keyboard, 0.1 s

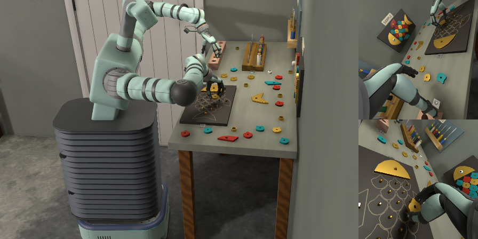R 105 844 1668, 0 100 0, 87 -1 50, 28, tips 13 19 104, 18 59 105, 3 61 105. L 109 793 2033, 0 100 0, -73 0 68, 81, tips 13 10 103, 18 -89 104, 3 -90 105. Base. Camera 897, -3 50 87, 100 6 0

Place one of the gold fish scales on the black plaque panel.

R> a2 f2 s2 x15
